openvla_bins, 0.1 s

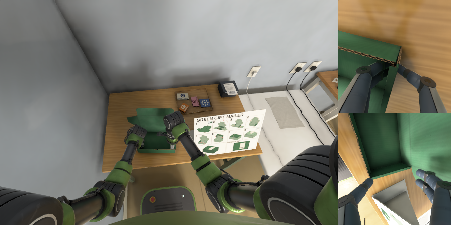R 22 142 922, 2 16 99, 6 -99 16, 92, tips 0 -56 146, 12 54 147, -12 54 147. L -200 214 1028, 15 43 89, -98 17 8, 5, tips 0 11 143, 12 -9 146, -12 -13 146. Base. Camera 1023, 0 -51 -86

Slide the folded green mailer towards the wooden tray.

128 128 127 128 128 128 188 128 128 128 128 128 128 128 128 128 128 128 127 128 128 128 0 128 128 128 128 128 128 128 128 128 140 131 128
